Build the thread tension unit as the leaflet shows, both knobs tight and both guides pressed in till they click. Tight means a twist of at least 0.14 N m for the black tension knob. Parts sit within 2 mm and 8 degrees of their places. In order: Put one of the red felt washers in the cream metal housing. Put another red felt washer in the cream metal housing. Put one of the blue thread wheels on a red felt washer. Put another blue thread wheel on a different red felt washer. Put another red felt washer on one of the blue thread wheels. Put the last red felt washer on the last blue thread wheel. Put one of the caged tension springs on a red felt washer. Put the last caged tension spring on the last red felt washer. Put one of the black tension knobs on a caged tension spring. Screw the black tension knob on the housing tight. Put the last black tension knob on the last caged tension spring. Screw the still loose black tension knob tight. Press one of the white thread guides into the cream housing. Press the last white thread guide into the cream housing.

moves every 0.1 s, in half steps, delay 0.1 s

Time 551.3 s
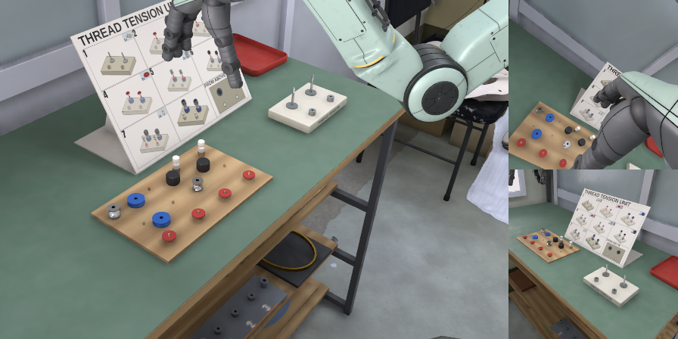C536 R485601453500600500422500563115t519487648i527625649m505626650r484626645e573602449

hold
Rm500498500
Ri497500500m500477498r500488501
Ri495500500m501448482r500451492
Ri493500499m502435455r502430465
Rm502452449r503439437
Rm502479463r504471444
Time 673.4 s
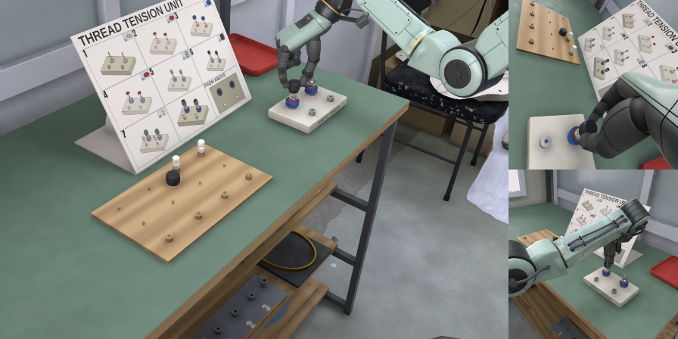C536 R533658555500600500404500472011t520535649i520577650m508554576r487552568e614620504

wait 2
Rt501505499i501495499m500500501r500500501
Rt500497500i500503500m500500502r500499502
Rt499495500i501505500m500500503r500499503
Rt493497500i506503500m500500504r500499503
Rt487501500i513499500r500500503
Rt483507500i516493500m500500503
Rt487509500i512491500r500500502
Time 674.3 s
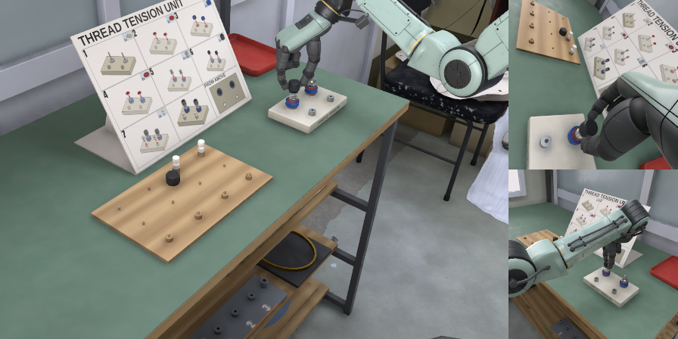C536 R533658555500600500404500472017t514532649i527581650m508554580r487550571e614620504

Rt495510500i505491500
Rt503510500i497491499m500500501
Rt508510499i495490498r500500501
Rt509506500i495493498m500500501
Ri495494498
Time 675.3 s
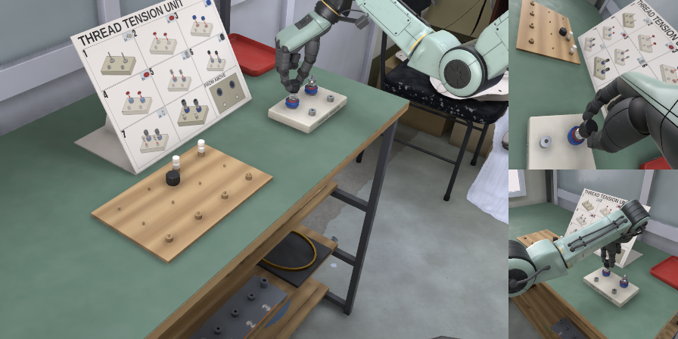C536 R532658555500600500404500472006t509539649i532574651m508554583r487551574e614620504

Rt511507498i493493498
Rt509508498
Rt505499500i497500500m500500501
Rt502496500i499503500
Rt501496500i499505500
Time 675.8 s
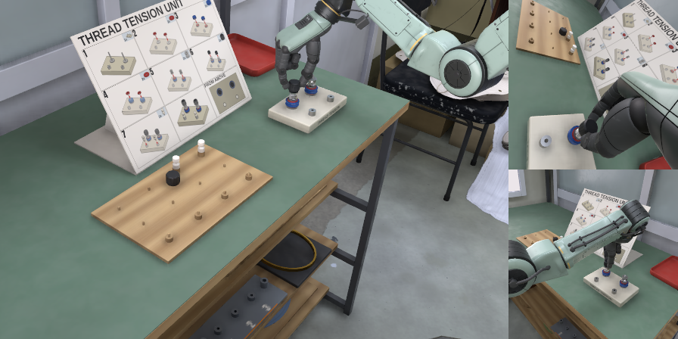C536 R532658555500600500404500472012t519535649i521578651m508554583r487551575e614620504

Rt497497500i504503500
Rt489501500i510500500
Rt484505500i516495500
Rt484509500i515492500
Rt492509499i508491499
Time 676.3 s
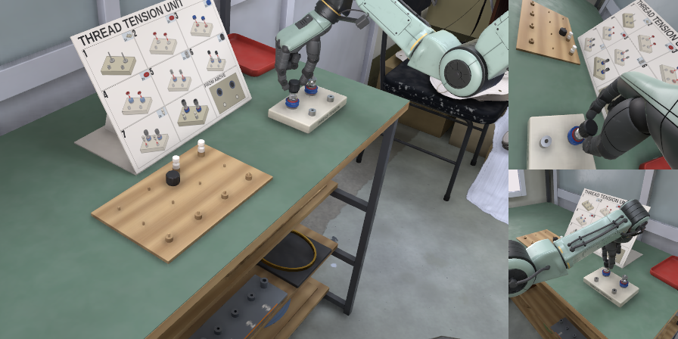C536 R533658555500600500404500472015t510533650i531580651m508554584r487551575e614620504

Rt501510500i500491499
Rt507510499i495490498
Rt508509499i494491498
Rt508505499i495494498
Rt508504500i495495498
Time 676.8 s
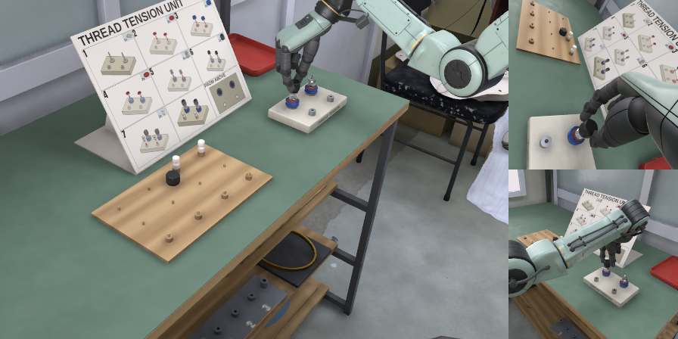C536 R533658555500600500404500472000t504543649i537570650m508554584r487551575e614620504

Rt509504500i494495498
Rt510504499i493495498
Rt512504498i493495497
Rt512505498i493494497
Rt511507498i493493497
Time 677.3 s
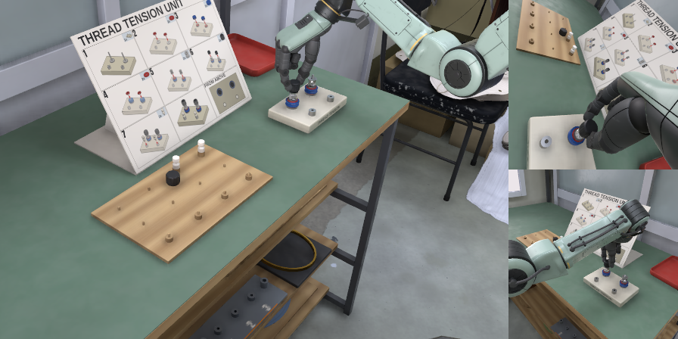C536 R532658555500600500404500472007t510538649i530575651m508554584r487551575e614620504

Rt510508498i494492498
Rt508509498
Rt503498500i498502500
Rt502495500i500505500
Rt499496500i502505500
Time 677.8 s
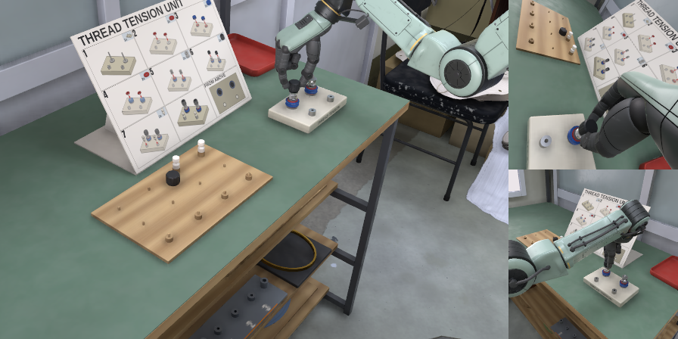C536 R532658555500600500404500472012t519535650i521577651m508554584r487551575e614620504

Rt492499500i507502500
Rt485504500i513497500
Rt483508500i515492500
Rt488509499i511491499
Rt497509499i503491499
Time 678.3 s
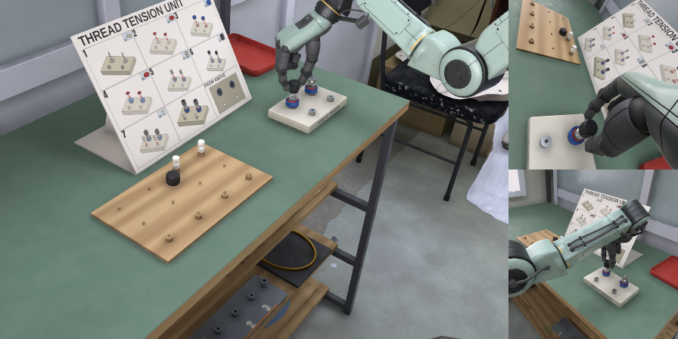C536 R533658555500600500404500472013t506534650i534578651m508554584r487551575e614620504

Rt505510499i497491498
Rt508510499i494490498
Rt508505500i495493499
Rt508504500i495494498
Rt509503500i495495498
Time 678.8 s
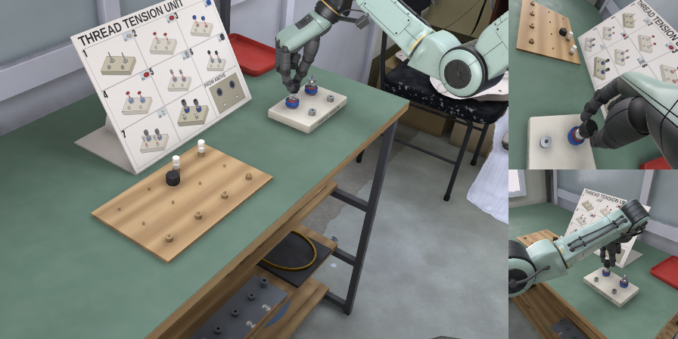C536 R532658555500600500404500472000t504543649i536571651m508554584r487551575e614620504

Rt510504499i494495497
Rt511504499i493495498
Rt512505498i493495497
Rt512506498i493494498
Rt511507498i494493498
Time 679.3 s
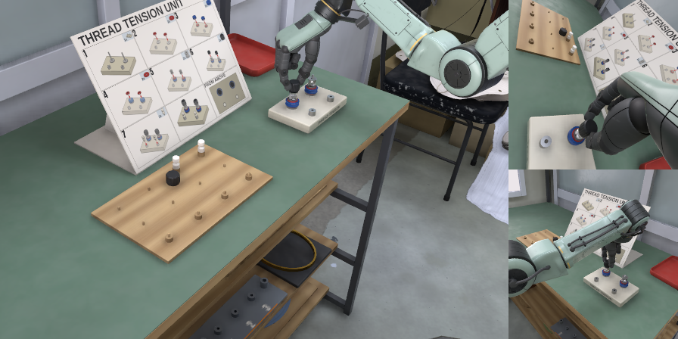C536 R532658555500600500404500472008t511538650i528575651m508554584r487551575e614620504

Rt509508498i496492498
Rt504499500i497501500
Rt502496500i499504500
Rt501496500i500505500
Rt496498500i505503500
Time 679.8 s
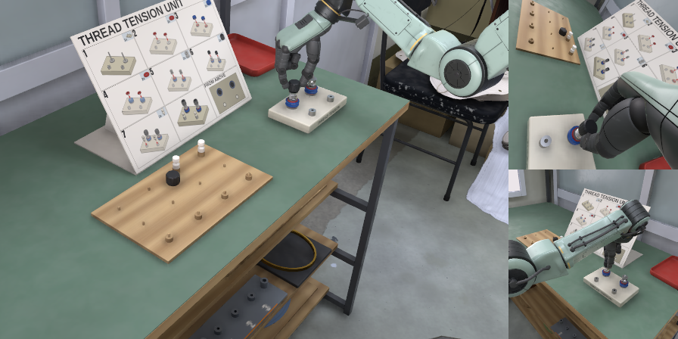C536 R532658555500600500404500472014t519534650i521579651m508554584r487551575e614620504

Rt488501500i511499500
Rt483506500i515494500
Rt485509499i514492499
Rt494510499i507491499
R500500500t502510500i499491499
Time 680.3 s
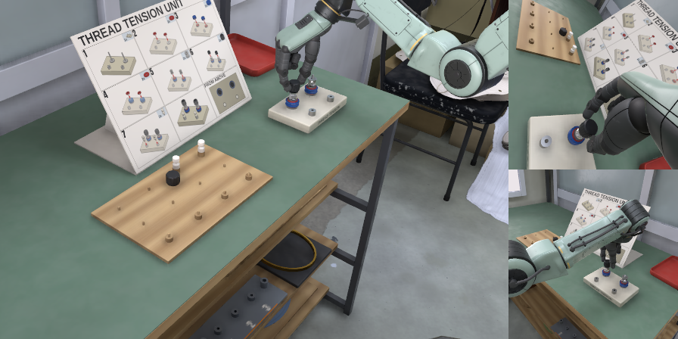C536 R533658555500600500404500472010t503536650i536576651m508554584r487551575e614620504

Rt507510499i494490498
Rt509506500
hold
Rt509504500i496495498
Rt509504499i494495498
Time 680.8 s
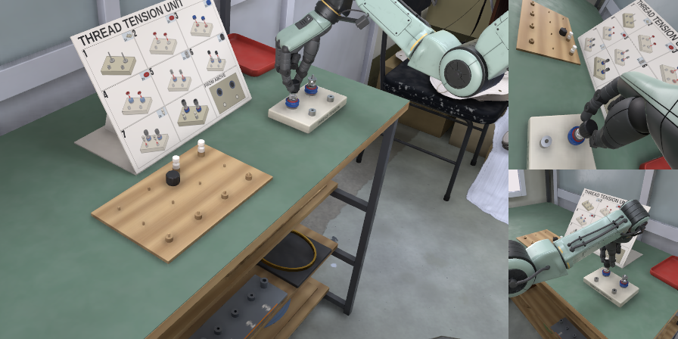C536 R532658555500600500404500472001t505542649i536571650m508554584r487551575e614620504

Rt510504499i492496498
Rt511504498i492495498
Rt512506498i493494498
Rt512507498i494493498
Ri495493498
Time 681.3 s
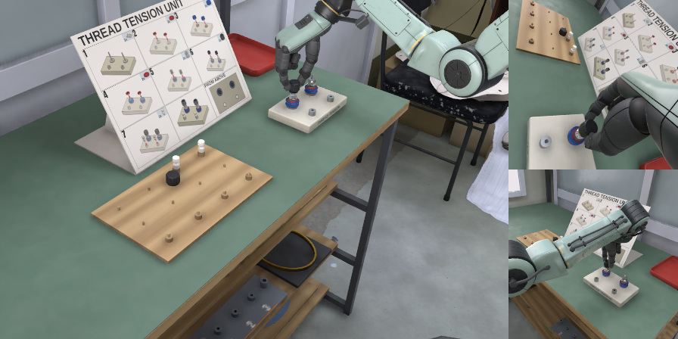C536 R532658555500600500404500472009t513537649i527576651m508554584r487551575e614620504

Rt505500499i496501499
Rt503498499i498503499
Rt502496500i500505500
Rt498497500i502503500
R500500500t491499500i509501500
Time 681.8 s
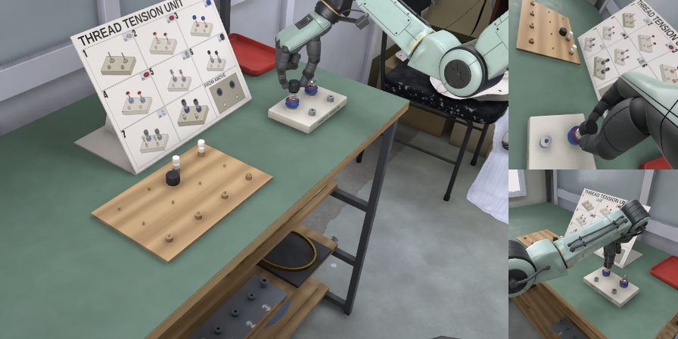C536 R533658555500600500404500472015t520533649i521580650m508554584r487551575e614620504

Rt484504500i514496500
Rt483508500i515492500
Rt490509500i510491500
Rt499510499i502491499
Rt506511499i496491498
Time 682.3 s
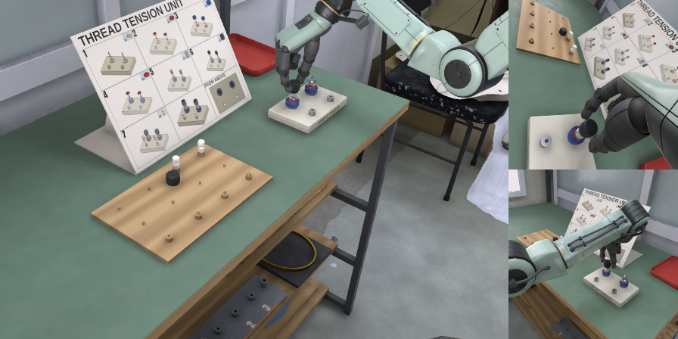C536 R533658555500600500404500472008t501537650i538574651m508554584r487551575e614620504

Rt508510499i494491498
Rt508505500i495494498
Rt508504500i495494498
Rt509503500i494495498
Rt510503499i494495498
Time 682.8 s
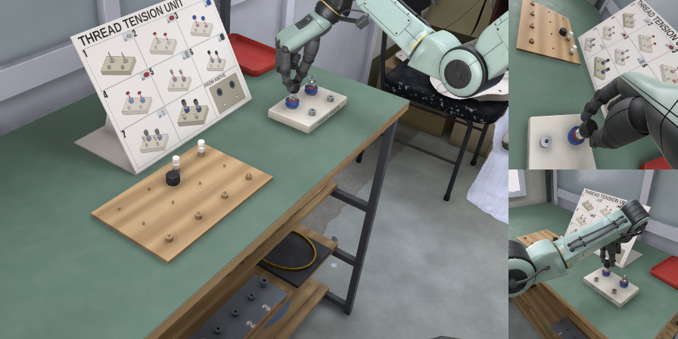C536 R533658555500600500404500472001t505542649i535571650m508554584r487551575e614620504

Rt511504498i493495497
Rt512505498i493494497
Rt512506498i493494498
Rt511508498i494493498
Ri496492498
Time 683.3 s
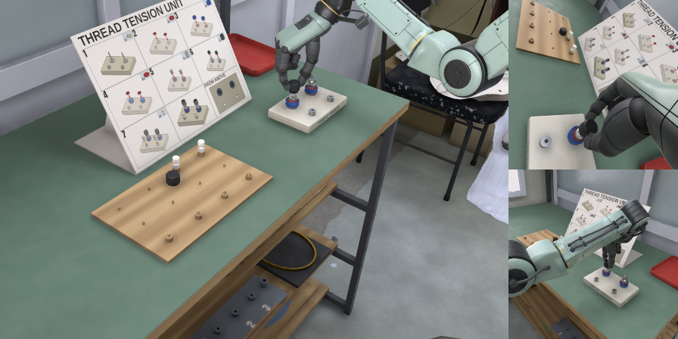C536 R532659555500600500404500472010t514536649i526576650m508554584r487551575e614620504

Rt503498500i497502500
Rt502496500i499504500
Rt500496500i501505500
Rt494498500i506502500
Rt487502500i513498500
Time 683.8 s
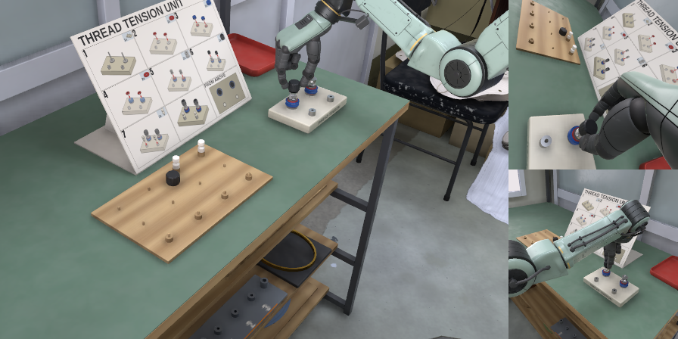C536 R533658555500600500404500472016t520532650i521580651m508554584r487551575e614620504

Rt483507500i515493500
Rt487510499i512491499
Rt495510499i504491499
Rt504510499i498491498
Rt508510499i495491498
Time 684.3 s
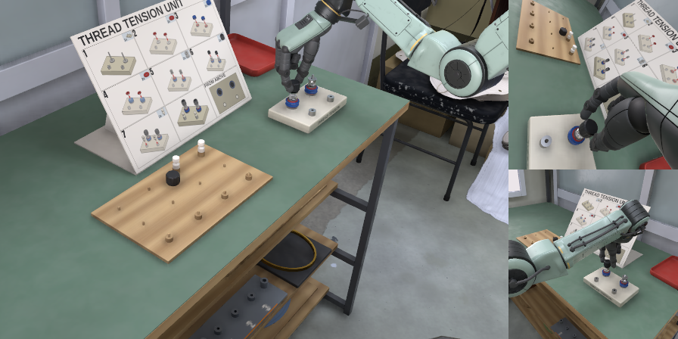C536 R533658555500600500404500472004t501540649i538573650m508554584r487551575e614620504

Rt508505500i495493499
Rt508504500
Rt509503500i495495498
Rt509504499i494495497
Rt511504498i493495497
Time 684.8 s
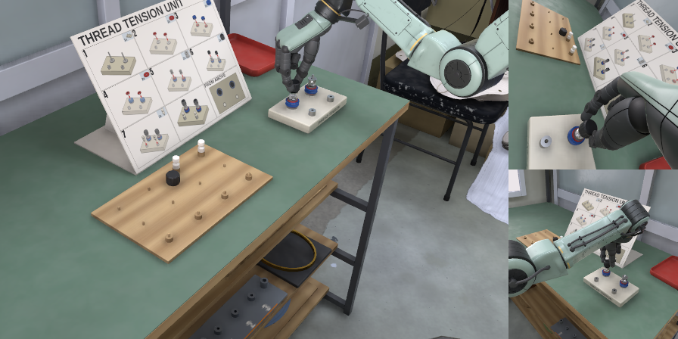C536 R532658555500600500404500472002t506542649i535571651m508554584r487551575e614620504

Rt511505498i492495497
Rt512506498i493494498
Rt511507498i493493498
Rt510508498
Rt505499500i496501500
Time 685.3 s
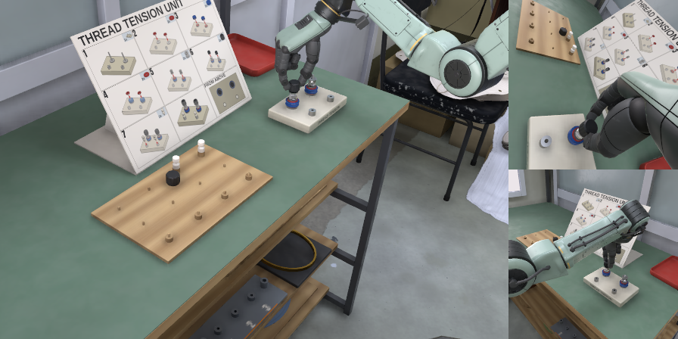C536 R532659555500600500404500472010t515536649i524577651m508554584r487551575e614620504

Rt503497500i499503500
Rt502496500i500505500
Rt497497500i504503500
Rt489500500i510500500
Rt483505500i515495500
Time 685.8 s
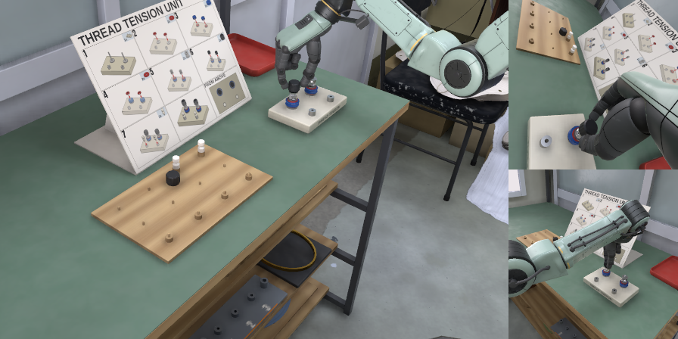C536 R533658555500600500404500472017t520532649i522581651m508554584r487551575e614620504

Rt484509500i514492500
Rt492510499i508491499
Rt501510500i500491499
Rt507510499i495490498
Rt508509499i495491498
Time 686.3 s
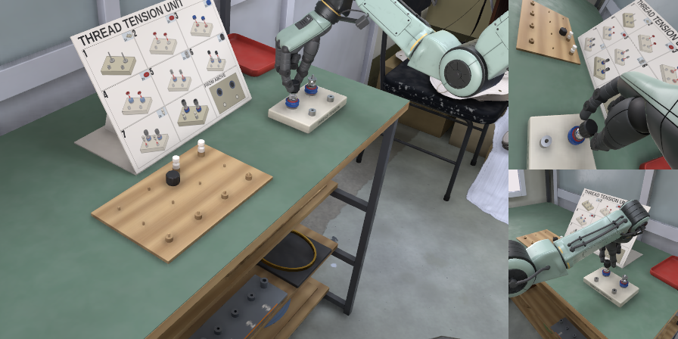C536 R533658555500600500404500472002t502541649i538571650m508554584r487551575e614620504

Rt508505500i496494499
Rt508504500i495495498
Rt509503500i494495498
Rt510503499i493495497
Rt512504498i493495497
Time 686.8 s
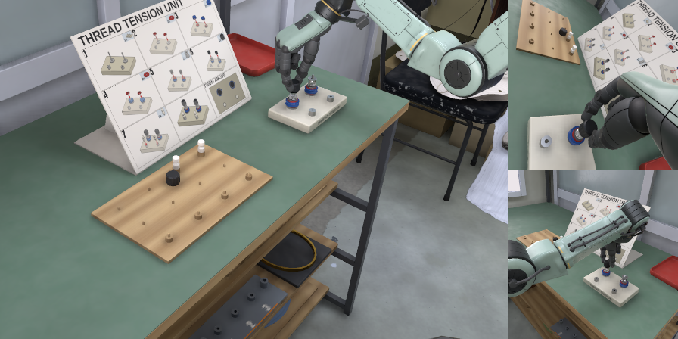C536 R532658555500600500404500472003t506541650i534572651m508554584r487551575e614620504

Rt512505498i492495497
Rt512507498i493494498
Rt510508498i494493498
Rt508509498
Rt503498500i498502500
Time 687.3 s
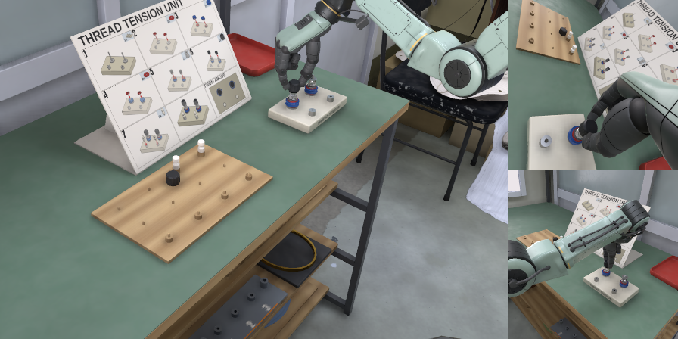C536 R533659555500600500404500472011t517536650i522577651m508554584r487551575e614620504

Rt502495500i500505500
R500500498t499496500i502504500
Rt493499500i508502500
Rt486504500i514497500
Rt483508500i515492500
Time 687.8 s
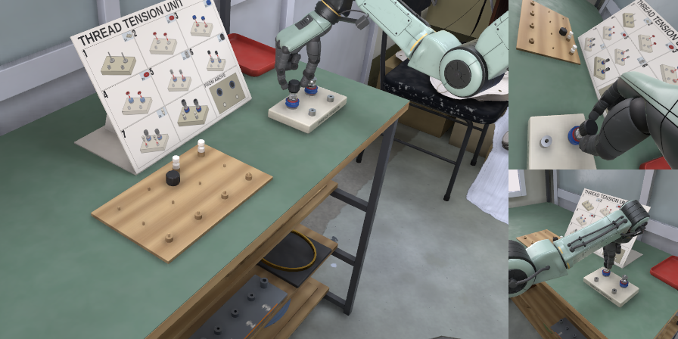C536 R533659555500600500404500472017t518531650i523581650m508554584r487551575e614620504

Rt488509499i510491499
Rt497509499i503491499
Rt505510499i497491498
Rt508510499i495491498
Rt508505500i495494499
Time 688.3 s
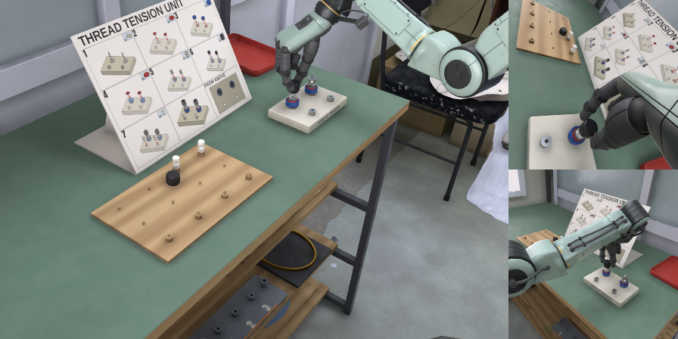C536 R533659555500600500404500472001t503543649i538570650m508554584r487551575e614620504

Rt508504500
Rt509503500i495495498
Rt510504499i494495498
Rt511504498i493496497
Rt512505498i492495497
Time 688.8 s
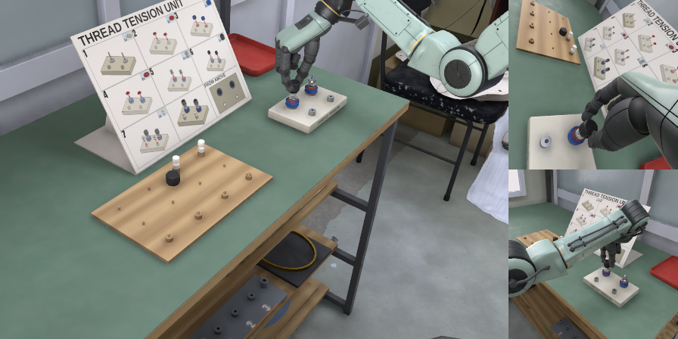C536 R532659555500600500404500472004t507540649i533572651m508554584r487551575e614620504

Rt512506498i492494497
Rt511507498i493493498
Rt510509498
Rt504499500i497501500
Rt502496500i499504500
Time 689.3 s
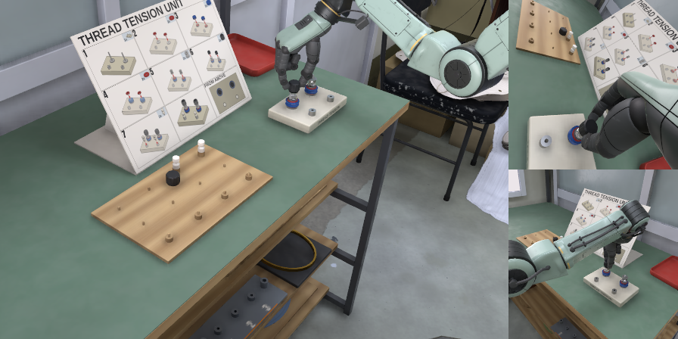C536 R532659555500600500404500472011t518535649i521577650m508554584r487551575e614620504

Ri500505500
Rt496498500i505503500
Rt489501500i512499500
Rt483506500i516494500
Rt485509500i514491500
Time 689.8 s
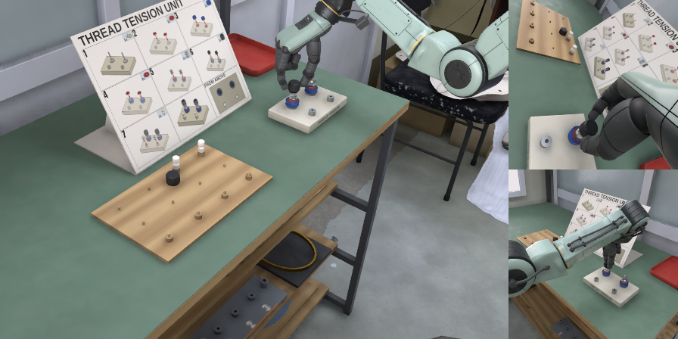C536 R533659555500600500404500472017t515532649i526581650m508554584r487551575e614620504

Rt493509499i506491499
Rt502510500i499491499
Rt507510499i494490498
Rt509506500i495493499
hold
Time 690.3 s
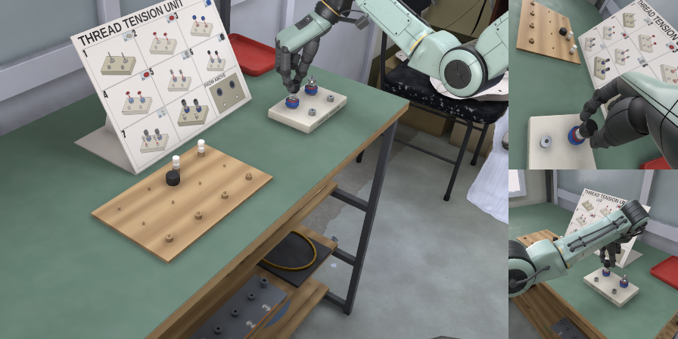C536 R533659555500600500404500472000t503543649i537570650m508554584r487551575e614620504

Rt508504500i495495498
Rt509504499i494495497
Rt511504498i493496497
Rt512504498i493495497
Rt512506498i493494498
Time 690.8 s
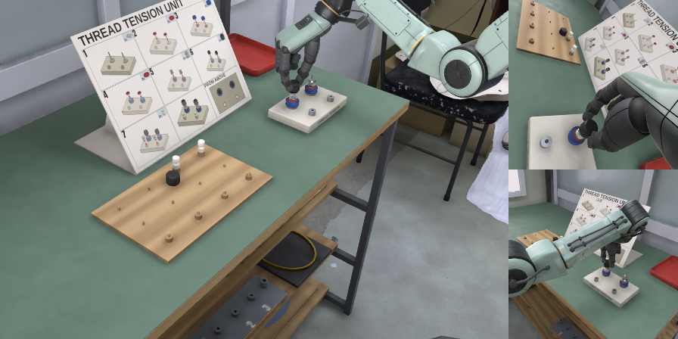C536 R532659555500600500404500472005t508539649i532574650m508554584r487551575e614620504

Rt511507498i493493498
Rt510508498i494492498
Rt506500500i496501500
Rt503497500i498503500
Rt502496500i500505500
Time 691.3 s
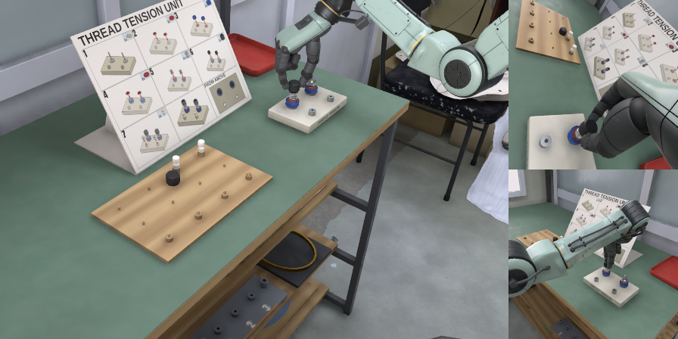C536 R532659555500600500404500472012t518535649i520577651m508554584r487551575e614620504

Rt498497500i503503500
Rt491500500i509500500
Rt485504500i515496500
Rt484508500i516492500
Rt490509499i510492499
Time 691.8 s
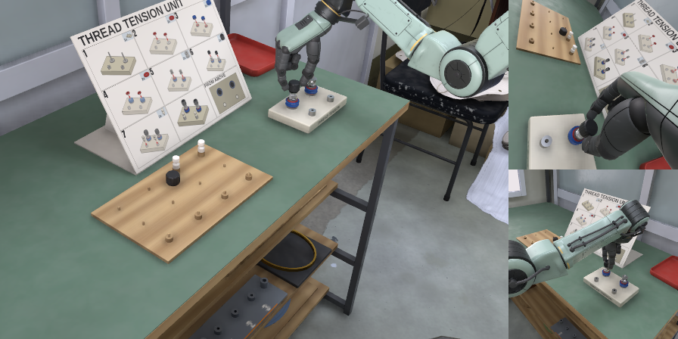C536 R533659555500600500404500472016t511532650i529580651m508554584r487551575e614620504

Rt498510499i501491499
Rt506511499i495490498
Rt508510499i494490498
Rt508505500i495494498
Rt508504500
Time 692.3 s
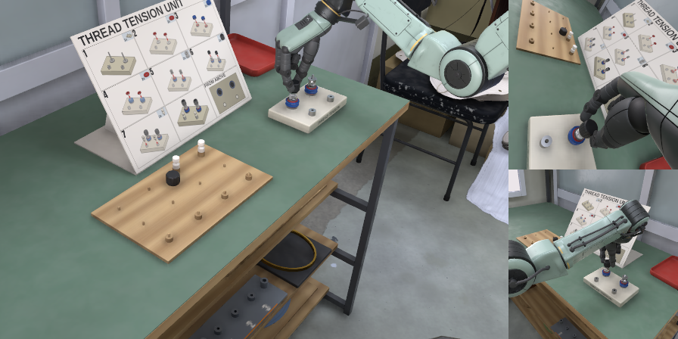C536 R533659555500600500404500472000t504543649i536570650m508554584r487551575e614620504

Rt509503500i494495498
Rt511503499i494495498
Rt512504499i493495498
Rt513505498i493495497
Rt512507498i493494497
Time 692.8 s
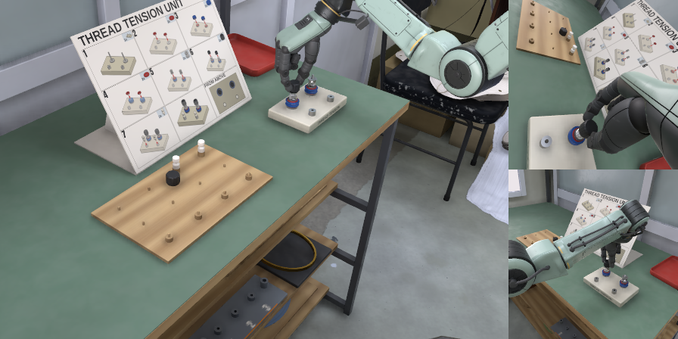C536 R532659555500600500404500472007t509538649i531574651m508554584r487551575e614620504

Rt511508498i494493498
Rt509509498i496492498
Rt504498500i497501500
Rt502495500i499504500
Rt500495500i501504500
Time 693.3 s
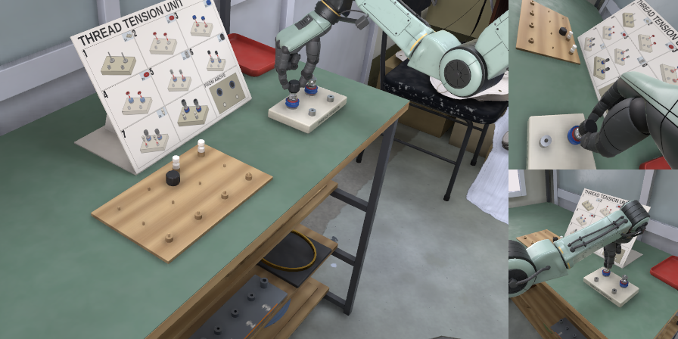C536 R532659555500600500404500472012t519535650i521578651m508554584r487551575e614620504

Rt494498500i506502500
Rt487503500i512498500
Rt484508500i516493500
Rt487510499i512491499
Rt495509499i505492499
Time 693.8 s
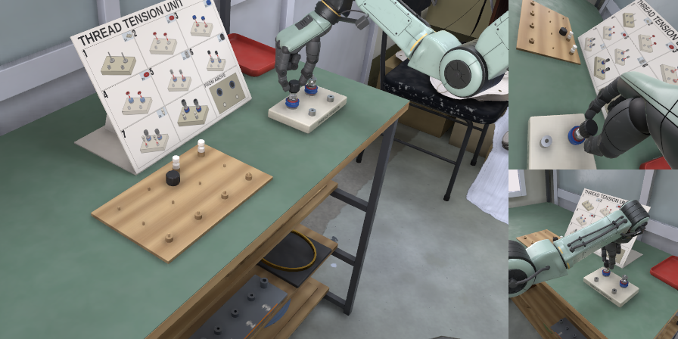C536 R533659555500600500404500472014t507534650i533579651m508554584r487551575e614620504

Rt503510499i498491498
Rt508509499i495491498
Rt508506500i495493499
Rt508504500i495494499
Rt509504500i495495498
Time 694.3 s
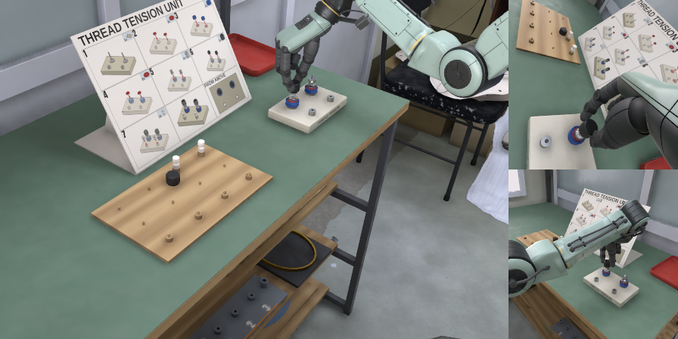C536 R532659555500600500404500472000t504543649i536570650m508554584r487551575e614620504

Rt510503499i494495497
Rt511504499i493496498
Rt512505498i492495497
Rt512506498i492494498
Rt512507498i494493498
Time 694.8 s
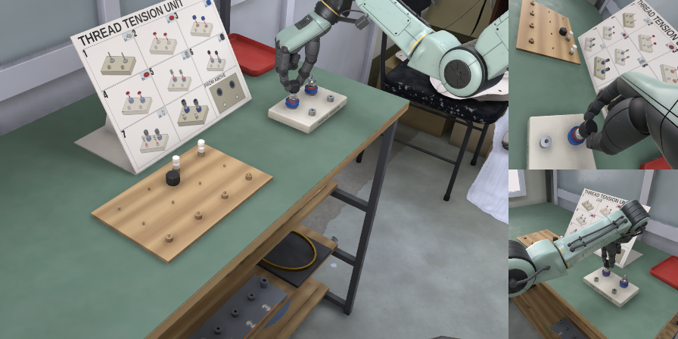C536 R532659555500600500404500472008t510538649i529575651m508554584r487551575e614620504

Rt510508498i496492498
Rt505499500i497501500
Rt503497500i499503500
Rt501496500i500505500
Rt497497500i504503500
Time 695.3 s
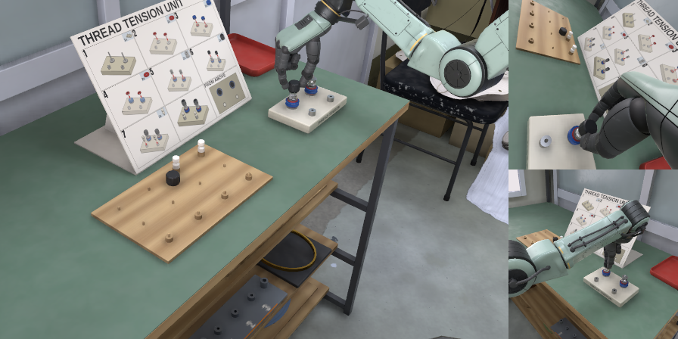C536 R532659555500600500404500472013t519534650i521579651m508554584r487551575e614620504

R500500500t489500500i510500500
Rt484505500i515495500
Rt484509500i514492500
Rt492509499i508491499
R500500500t500510499i500491498
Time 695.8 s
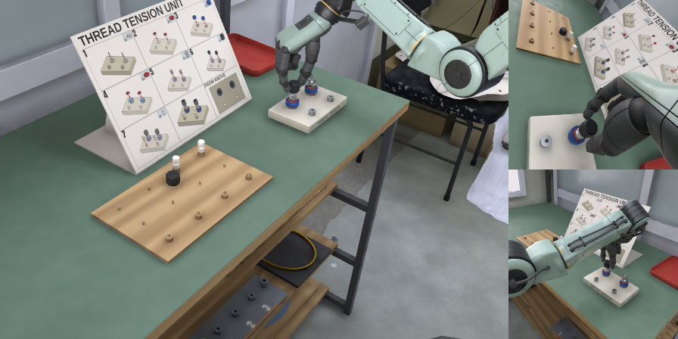C536 R533659555500600500404500472011t504535650i536577651m508554584r487551575e614620504

Rt507510500i495490498
Rt508509500i495491498
Rt508505500i496494499
Rt508504499i495495498
Rt509503499i494495498
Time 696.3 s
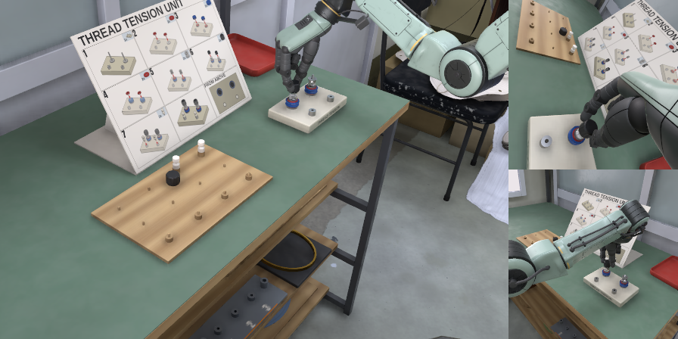C536 R533659555500600500404500472000t504543649i536571650m508554584r487551575e614620504

Rt511503499i493495498
Rt512504499i493495498
Rt513505498i493495497
Rt512507498i493494497
Rt510508498i494492498
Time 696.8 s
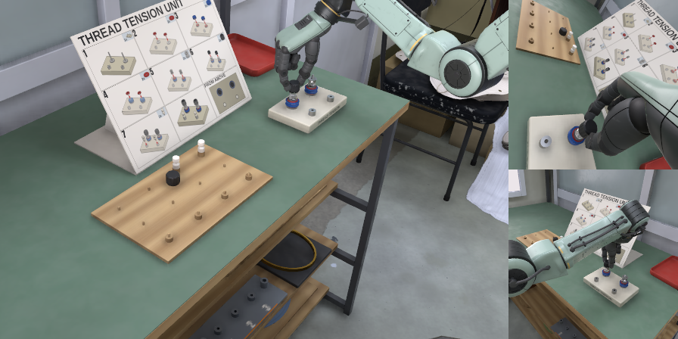C536 R532659555500600500404500472009t512537649i528576651m508554584r487551575e614620504

Rt508509498
Rt503498500i498502500
Rt501495500i499505500
Rt499496499i502504499
Rt493498500i508502500
